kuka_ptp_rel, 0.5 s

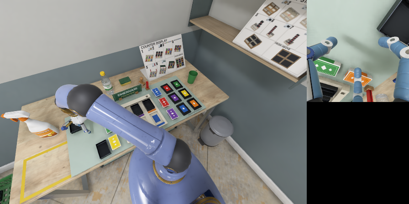R joints -41 53 -8 78 9 50 31, 507 328 63, -2 0 -100, 100 -1 -2, 87, tips 0 -52 147, 44 26 146, -45 26 147. Torso joints 544. Base. Camera 5 117 779, 52 -28 -81, -47 -88 0

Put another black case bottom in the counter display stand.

PTP_REL {A1 -0.72, A2 18.21, A3 -0.16, A4 -37.39, A5 -0.63, A6 18.93, A7 5.08}
GRIP(87.1)
